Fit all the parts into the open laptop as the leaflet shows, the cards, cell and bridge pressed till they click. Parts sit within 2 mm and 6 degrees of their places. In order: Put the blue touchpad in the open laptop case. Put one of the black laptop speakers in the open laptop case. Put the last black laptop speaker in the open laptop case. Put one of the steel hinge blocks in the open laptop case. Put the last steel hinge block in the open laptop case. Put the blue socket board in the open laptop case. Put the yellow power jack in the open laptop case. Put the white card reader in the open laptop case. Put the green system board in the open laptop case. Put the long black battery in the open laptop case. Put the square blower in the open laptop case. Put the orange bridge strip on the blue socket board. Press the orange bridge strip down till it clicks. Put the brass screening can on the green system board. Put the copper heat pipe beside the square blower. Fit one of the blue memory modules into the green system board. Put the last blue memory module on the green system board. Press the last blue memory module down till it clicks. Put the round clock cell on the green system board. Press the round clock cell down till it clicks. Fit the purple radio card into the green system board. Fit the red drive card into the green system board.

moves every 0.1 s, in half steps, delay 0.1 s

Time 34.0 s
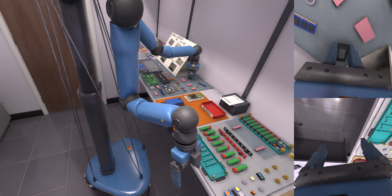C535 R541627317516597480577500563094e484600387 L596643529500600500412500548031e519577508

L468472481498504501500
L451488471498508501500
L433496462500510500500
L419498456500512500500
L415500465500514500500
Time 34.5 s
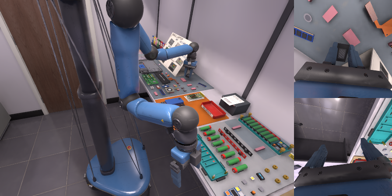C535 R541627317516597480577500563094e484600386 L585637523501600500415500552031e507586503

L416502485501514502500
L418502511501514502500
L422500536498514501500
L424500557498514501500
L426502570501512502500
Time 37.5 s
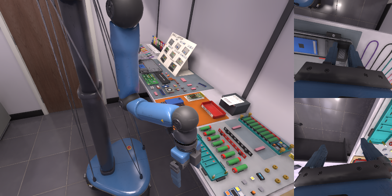C535 R541627317516597480577500563094e484600386 L476640608500600500467500594031e466591529

L501502502
hold
L500504500
L502506499
L502506499
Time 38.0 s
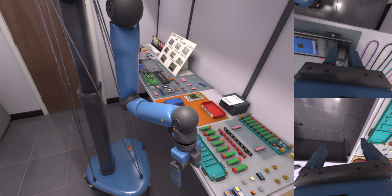C535 R541627317516597480577500563094e484600387 L476641608500600500467500594031e466591529

L500504500
hold
L500502500
hold
hold
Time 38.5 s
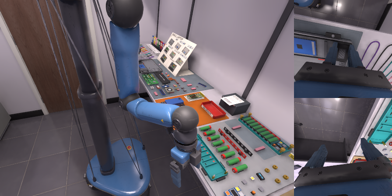C535 R541627317516597480577500563094e484600387 L476642608500600500467500594031e466591529

hold
L499500498
L498500496
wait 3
L501500502
hold
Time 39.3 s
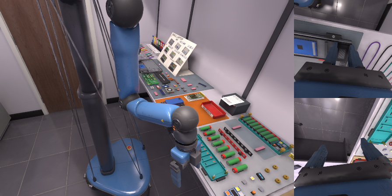C535 R541627317516597480577500563094e484600387 L476642608500600500467500594031e466592529

L501498502
hold
hold
hold
L500500500500500500504
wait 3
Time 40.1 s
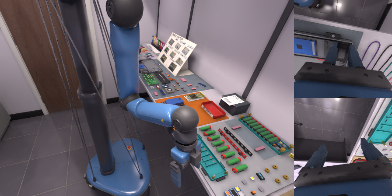C535 R541627317516597480577500563094e484600387 L476642608500600500467500594032e466591529

hold
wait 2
L500490500
L501480497
L506476490
L516478478500500500489
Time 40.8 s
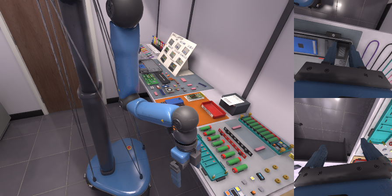C535 R541627317516597480577500563094e484600387 L476640608500600500467500594035e466591529

L529486465
L542496450
L552500435
L560500424
L563500421
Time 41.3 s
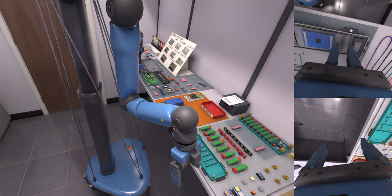C535 R541627317516597480577500563094e484600387 L487637594500600500467500594024e468596517

L563500421
L563500421
L565500420
L565500422
L564500422
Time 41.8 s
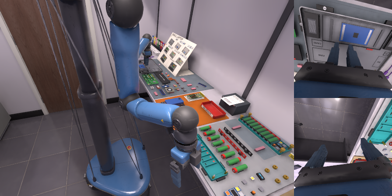C535 R541627317516597480577500563094e484600387 L505637572500600501467499594024e468599503

L565500420
L565500420
L565500422
L565502422
L565500422
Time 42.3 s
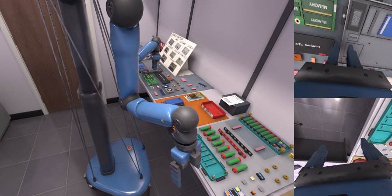C535 R541627317516597480577500563094e484600387 L521637552499600500467499594024e467599498

L565500422
L565500422
L567500421
L567498421
L567500421
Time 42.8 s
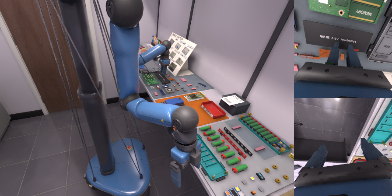C535 R541627317516597480577500563094e484600387 L539637530499600501467499594024e470599496

L565500422
L565500422
L567498421
L565498422
L561500426
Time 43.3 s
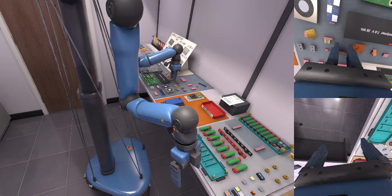C535 R541627317516597480577500563094e484600387 L559637506499600501467499594024e484597494

L556500433
L544500450
L529504465
L515508481
L507508492
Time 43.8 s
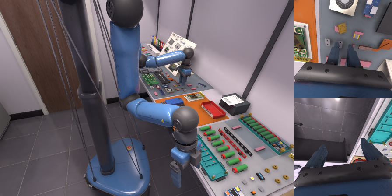C535 R541627317516597480577500563094e484600387 L570638492499600501467499594024e492594492

L502506499
hold
hold
hold
L500504500
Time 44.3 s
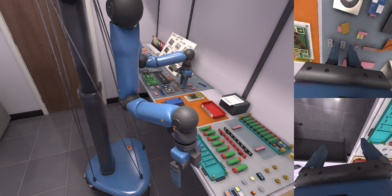C535 R541627317516597480577500563094e484600387 L571639491500600500467500594024e493594492

L500508500
L498512501
L497516499
L499512498
L500506500
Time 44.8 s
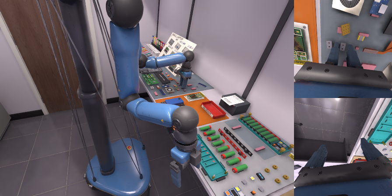C535 R541627317516597480577500563094e484600387 L571642491500600500467500594024e492594492

L501504502
L500506500
L500504500
hold
L500500500500500500487
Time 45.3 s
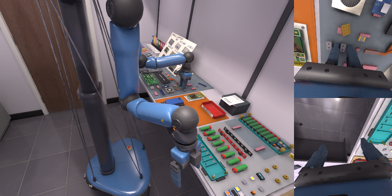C535 R541627317516597480577500563094e484600387 L571644491500600500467500594024e492594492

hold
L500500500
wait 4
L500500500500500500497
hold
hold
L498492501
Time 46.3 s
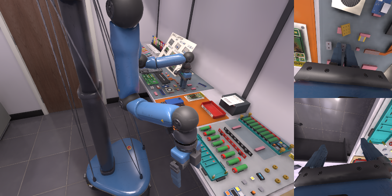C535 R541627317516597480577500563094e484600387 L571644491500600500467500594014e492594492

L498482501
L494472510
L489468523
L480478540
L472490555
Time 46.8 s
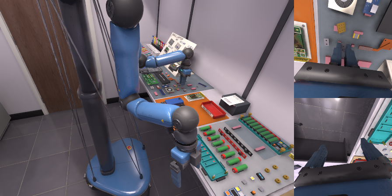C535 R541627317516597480577500563094e484600386 L569637496500600500467500594014e491595493

L463498573
L458500584
L455500588
L455500588
L455500588
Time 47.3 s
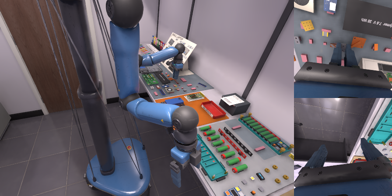C535 R541627317516597480577500563094e484600386 L559637516500600500467500594014e484597497

L455500588
L455500588
L456500590
L456500590
L455500588
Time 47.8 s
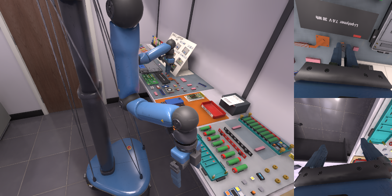C535 R541627317516597480577500563094e484600386 L546637541500600499467501594014e479597502

L461500581
L465502572
L473508557
L482516539
L489516519
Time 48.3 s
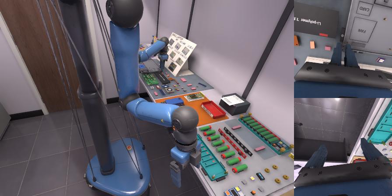C535 R541627317516597480577500563094e484600386 L536639561500600500467500595014e479596508

L495512507
hold
L500502500
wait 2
L500502500
L500504500
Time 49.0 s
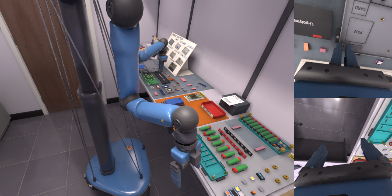C535 R541627317516597480577500563094e484600387 L535641562500600500467500594014e478596508

L500504500
L500504500
hold
L500502500
hold
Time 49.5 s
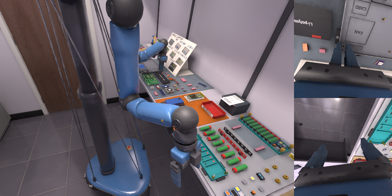C535 R541627317516597480577500563094e484600387 L536642562500600500467500594014e478597508

hold
hold
L499500498500500500510
L499500498500500500503
hold
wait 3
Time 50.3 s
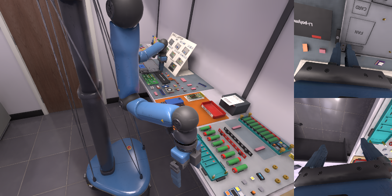C535 R541627317516597480577500563094e484600387 L535642562500600500467500594017e478597508

hold
L500490500
L501480497
L507474487
L513476473500498500507
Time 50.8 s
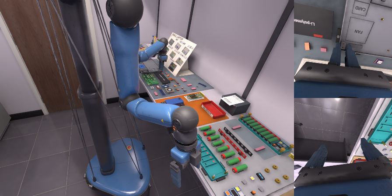C535 R541627317516597480577500563094e484600387 L536639561500600500467500594017e478596508

L523486452
L532496434500498500500
L539500419
L545500407499496498500
L546500402
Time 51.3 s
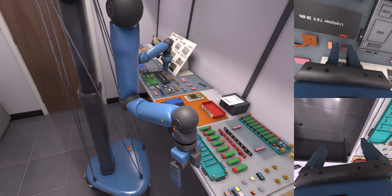C535 R541627317516597480577500563094e484600387 L544637544500600500465499594024e478597503

L546500402500496500500
L547498404498496501500
L547498404497496499500
L549500403499496498500
L549500403
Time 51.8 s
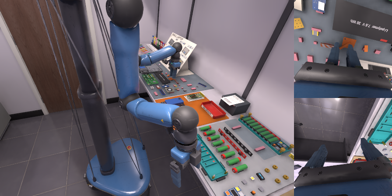C535 R541627317516597480577500563094e484600387 L557637517500600500462500592024e481597498

L547500404498496501500
L546500405
L546498409499496498500
L540498416
L532502434
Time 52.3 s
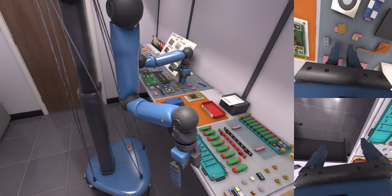C535 R541627317516597480577500563094e484600387 L570637491500600501459499591024e491595492

L523504452497498499500
L513506473
L506508490
L502508499500500500500
L500502500
